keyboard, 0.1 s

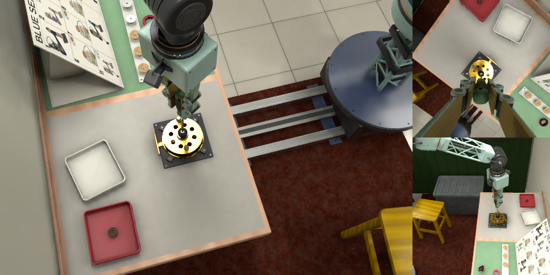R -31 842 440, 0 100 0, -73 0 68, 29. Camera 1050, 3 92 39, 100 -3 0

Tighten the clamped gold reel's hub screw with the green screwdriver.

> q7 x28
